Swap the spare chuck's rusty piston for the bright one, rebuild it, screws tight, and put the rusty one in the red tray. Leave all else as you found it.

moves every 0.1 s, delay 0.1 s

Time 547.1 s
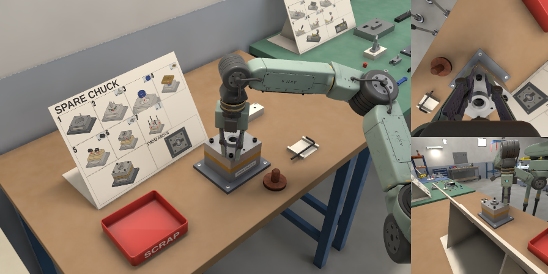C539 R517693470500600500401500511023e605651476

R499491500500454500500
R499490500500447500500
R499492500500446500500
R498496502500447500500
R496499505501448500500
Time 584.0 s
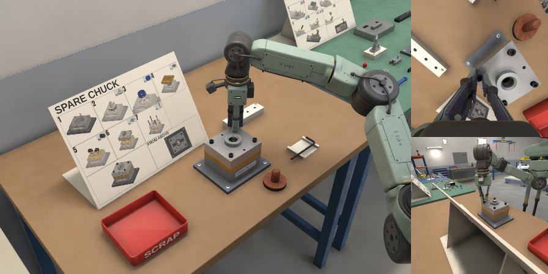C539 R521693500501600500488500401010e606651476

R499499501501561500500e500501500
R499499501501560500500e500502500
R499499501501560501500e500502501
R499499501501559500500e501501500
R500500501501559500500
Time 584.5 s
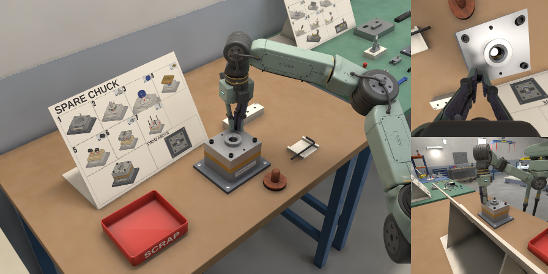C539 R521693500501600500405500468010e606651476

R500500501501560500500e500500500
R500500501500560500500
R500499501500550500511e500497498
R500499500500527500500
R500500500
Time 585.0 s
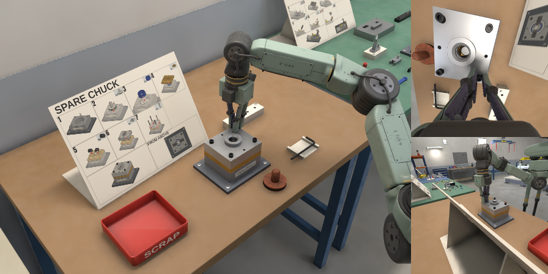C539 R521693501500600500426500567011e606650476

R500501501500501500500
R500501501500491500500
R500500500500468500500
R500500499500448500500
R500500499500441500500
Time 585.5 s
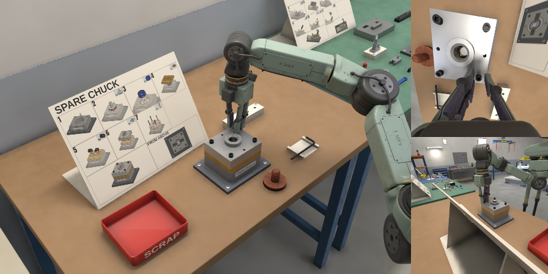C539 R521693501500600500418500557021e605651476

R500500500500441500500
R500500500500440500500
R500500499500441500500
R501500499500441500500
R500500500500440500500
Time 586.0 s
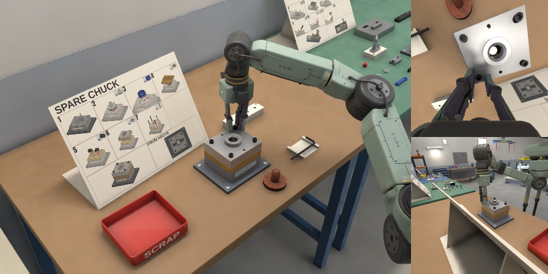C539 R521693500500600500412500452021e605657479

R500500500500440500500
R500500500500439500500
R500500500500439500500e499504502
R501500500500441499500e500498499
R501500500500440499500
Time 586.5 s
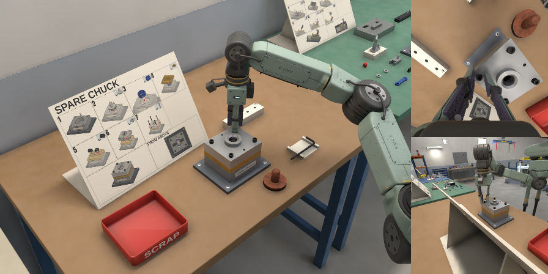C539 R521692500500600500505500400021e604661480

R500500500500441500500
R500500500499440500500e501499500
R500501500499440500500e501495499
R500500501500439500500
R500500501500440500500e499503501
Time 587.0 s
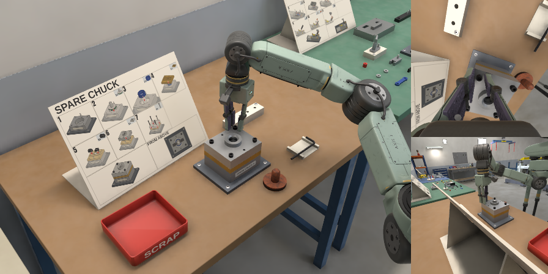C539 R521692500500600500592500461021e604660480

R500500500500440500500e501497499
R500500500500440500500
R500500500500441500500
R499500500500450500500
R500500500500472500500
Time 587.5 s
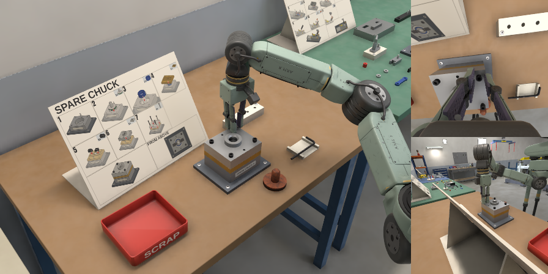C539 R521692501500600500575500566021e604662481

hold
hold
hold
R500500500500500500479
hold
hold
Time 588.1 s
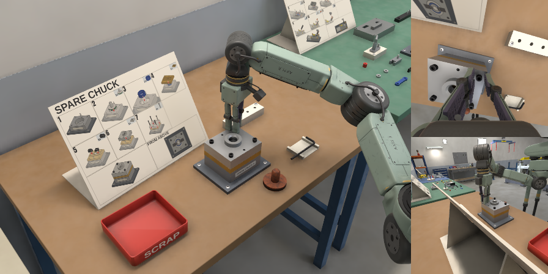C539 R521693501500600500557500582020e604663481

hold
hold
hold
hold
hold
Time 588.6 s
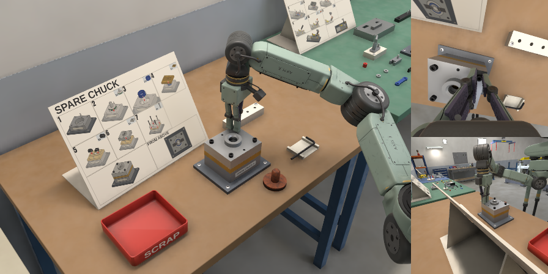C539 R521693501500600500557500582010e604663481

R500500500500509500500
R500500500500532500500
R500500500500551500500
R499500500500557500500
R499500500500559500500
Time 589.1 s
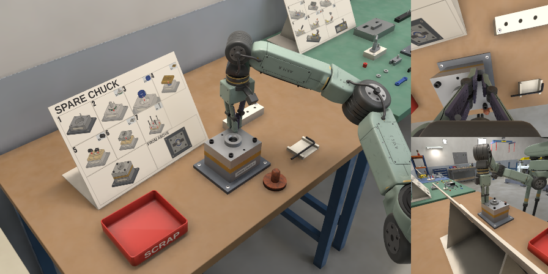C539 R522692501500600500591500542008e604661481

R499500500500560500500
R499500500501559500500
R499501500501559500500
R499501500500560500500e502486494
R499501500500560500500
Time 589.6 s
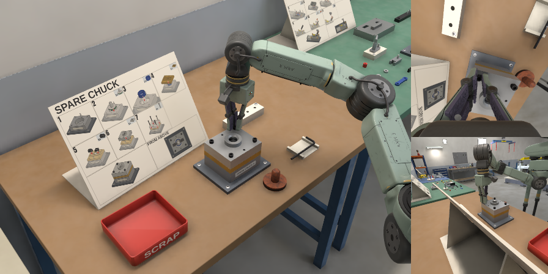C539 R521692500500600500577500437008e605656479

R499501500501560500500
R499501500501559500500
R499501501500559500500e499499500
R499501501500559500500
R499501501500560500500e499501500
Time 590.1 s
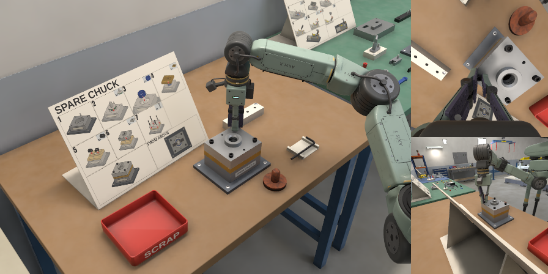C539 R521693500500600500476500403008e606651476

R499501501500560500500e499502501
R499501501500559500500e499500500
R499501501501559500500e499502501
R500501501501560500500
R500501501500559500500e500499500
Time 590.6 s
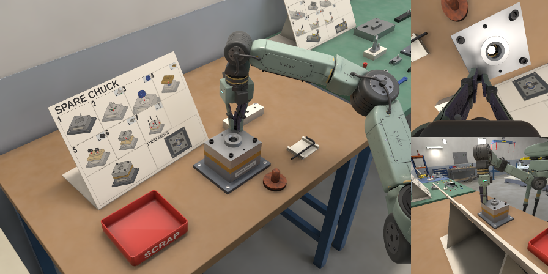C539 R521693500500600500402500478008e606651476

R500501501500560500500e500501501
R500501501500560500500e499502501
R500501501500551500512e499504502
R500501500500528500500
R500501500
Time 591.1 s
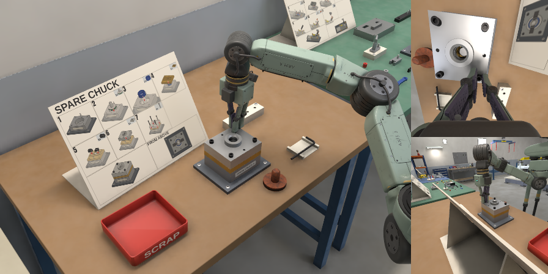C539 R521693501500600500429500571011e606651476

hold
hold
hold
R500499500500491500500
R500500500500468500500
R500500500500449500500
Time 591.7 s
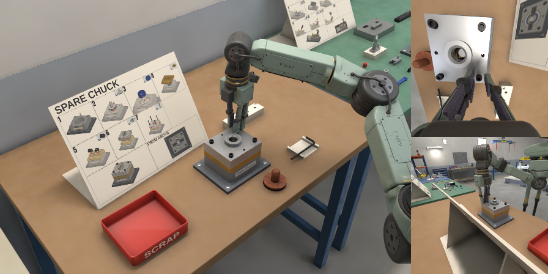C539 R521693501500600500428500569020e606652477

R499500499500442500500
R500500499500441500500
R500500499500439500500
R500500500500440500500
R500500500500440500500
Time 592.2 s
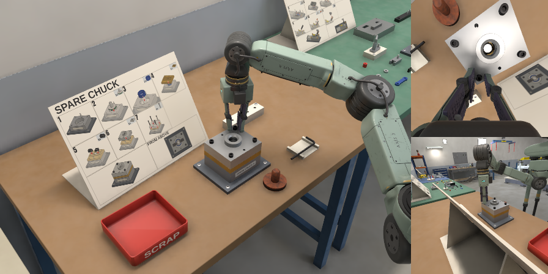C539 R521693500500600500404500472020e605657479

R500500500500440500500
R501501500500441500500
R500501500500441500500e499502501
R500500500500440500500
R500499500500440500500
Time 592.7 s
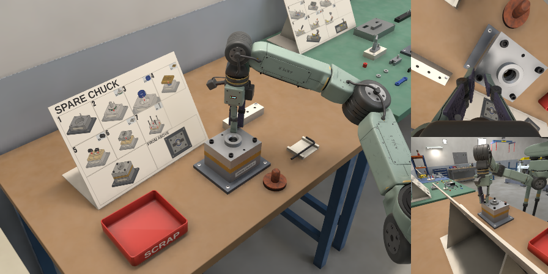C539 R521693501500600500483500401020e604661480

R500500500500440500500e500499500
R500501500500441500500e502493498
R501500500500440500500
R501500500500441500500
R500500501500440500500e500499500
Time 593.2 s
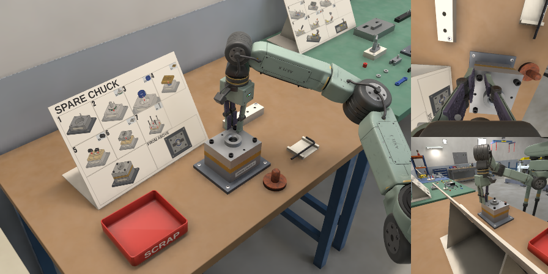C539 R521693500500600500581500442020e604661480

R500500500500441500500
R500499500500441500500e499501500
R500501501500440500500
R500500501500441500500e500496499
R499500500500449500500
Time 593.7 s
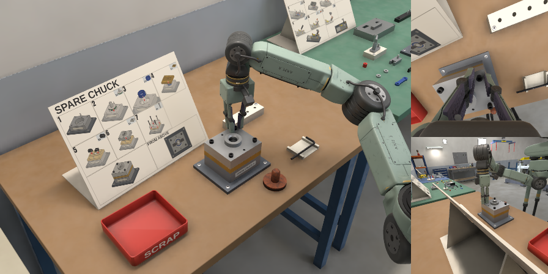C539 R521693501500600500588500547020e604662481

R500499500500474500500
R500501500
R500500500500499500500
hold
hold
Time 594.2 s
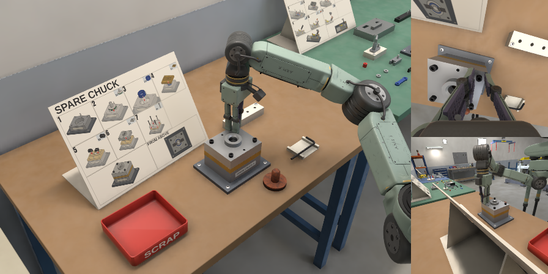C539 R521693501500600500557500582020e604661481

R500500500500500500479
hold
hold
hold
hold
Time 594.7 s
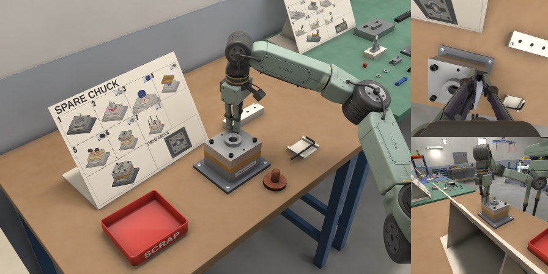C539 R521693501500600500557500582011e604661481

hold
hold
hold
R500500500500508499500
R500500499500529499500
